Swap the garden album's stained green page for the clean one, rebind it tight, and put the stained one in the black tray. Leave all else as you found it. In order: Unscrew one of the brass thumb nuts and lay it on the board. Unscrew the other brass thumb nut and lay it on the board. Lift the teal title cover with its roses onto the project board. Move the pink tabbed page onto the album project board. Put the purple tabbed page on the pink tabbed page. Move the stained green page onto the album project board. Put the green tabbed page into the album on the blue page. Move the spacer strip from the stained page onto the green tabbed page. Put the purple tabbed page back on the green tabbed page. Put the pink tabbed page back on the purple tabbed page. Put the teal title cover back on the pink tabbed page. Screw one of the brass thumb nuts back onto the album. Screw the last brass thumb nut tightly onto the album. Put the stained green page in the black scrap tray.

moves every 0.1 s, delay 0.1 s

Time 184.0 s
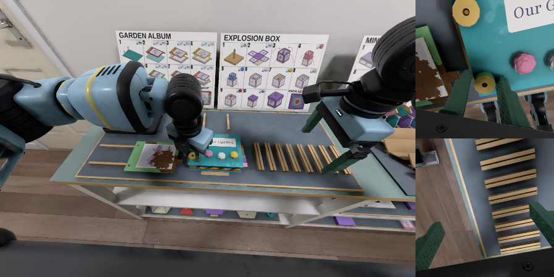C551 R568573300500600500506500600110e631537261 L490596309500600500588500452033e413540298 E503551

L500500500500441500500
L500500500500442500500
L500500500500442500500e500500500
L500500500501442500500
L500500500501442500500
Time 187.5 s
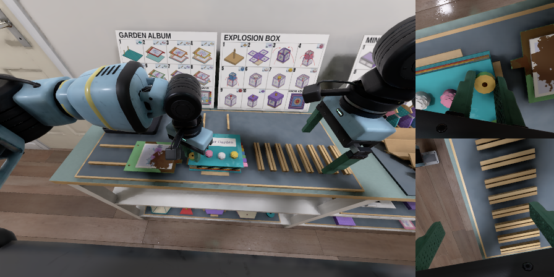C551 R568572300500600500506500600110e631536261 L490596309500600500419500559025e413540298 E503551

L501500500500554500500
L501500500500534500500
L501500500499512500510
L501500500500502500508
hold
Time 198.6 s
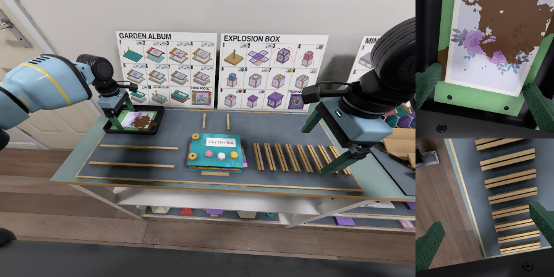C551 R568573301500600500506500600110e631537261 L414605363500600500494500400107e392544289 E503551

L500497500
L500491500
L500485500
L500480500
L501474496
L504470488
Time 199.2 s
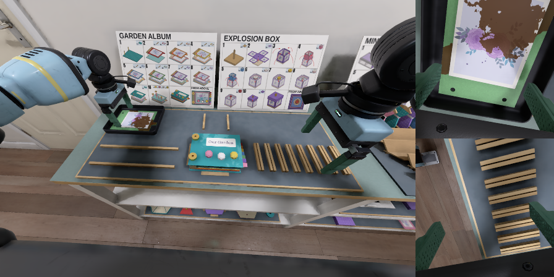C551 R568573301500600500506500600110e631537261 L414599363500600500494500400107e392542289 E503551

L507468478e482484487
L509467468e477483482
L510467463e477485480
L511465462
L510471466
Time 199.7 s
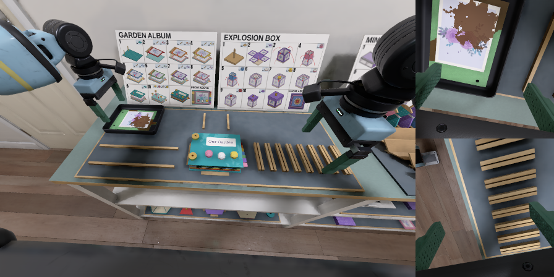C551 R568572300500600500506500600110e631536261 L418581350500600501494501400107e382533281 E503551

L508480473
L504490483
hold
L501500499
hold
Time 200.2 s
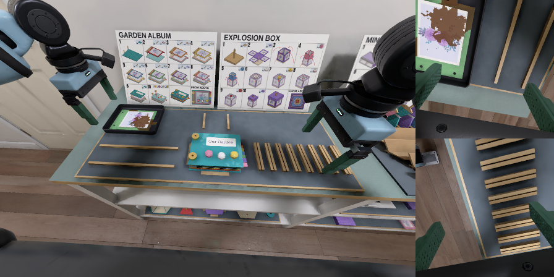C551 R568572300500600500506500600110e631536261 L421572337500600501494501400107e377530275 E503551

hold
hold
hold
hold
hold
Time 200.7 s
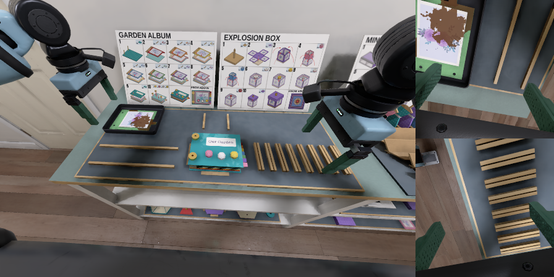C551 R568572300500600500506500600110e631536261 L421572337500600500494500400107e377530275 E503551

hold
hold
hold
hold
hold
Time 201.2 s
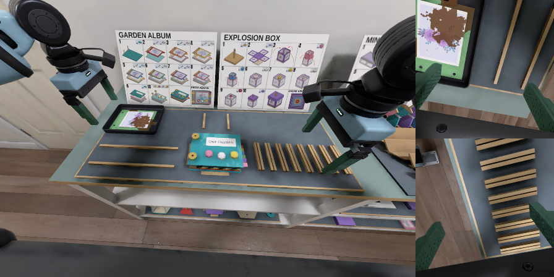C551 R568572300500600500506500600110e631536261 L421572337500600500494500400107e377530275 E503551

done
